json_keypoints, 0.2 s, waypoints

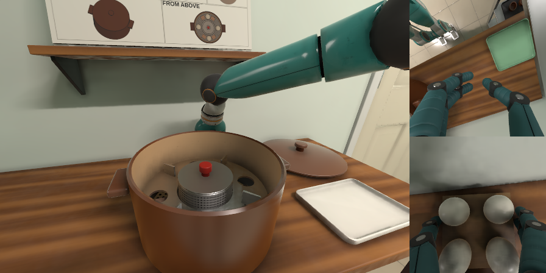R 668 -148 21, 41 -2 -91, -6 -100 0, 126, tips 0 -75 145, 12 74 147, -12 74 146. L 389 322 208, 0 -1 -100, 47 88 -1, 16, tips 0 17 146, 12 -16 147, -12 -16 146. Base. Head -14 22. Camera 198 -23 275, 90 -23 -37, -24 -97 0
{"right": {"points": [619.5, -145.2, 130.3, 672.5, -75.1, 20.7, 663.8, -221.0, 20.6], "thumb": [0.0, -75.0, 145.2], "index": [11.5, 74.5, 146.8], "middle": [-11.5, 74.4, 146.2]}, "left": {"points": [389.1, 323.5, 327.8, 397.7, 338.2, 207.7, 381.0, 306.6, 207.9], "thumb": [0.0, 17.0, 145.5], "index": [11.5, -15.8, 146.6], "middle": [-11.5, -15.8, 146.4]}, "base": [0.0, 0.0, 0.000], "head": [-0.246, 0.383]}

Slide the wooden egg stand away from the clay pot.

{"right": {"points": [619.2, -144.9, 130.7, 672.2, -76.5, 21.2, 663.8, -218.9, 21.1], "thumb": [0.0, -69.5, 145.7], "index": [11.5, 69.5, 146.8], "middle": [-11.5, 68.9, 146.7]}, "left": {"points": [389.0, 323.5, 327.8, 397.7, 338.2, 207.7, 381.0, 306.6, 207.9], "thumb": [0.0, 16.6, 145.8], "index": [11.5, -15.9, 146.6], "middle": [-11.5, -15.4, 146.4]}, "base": [0.0, -0.1, 0.000], "head": [-0.244, 0.383]}
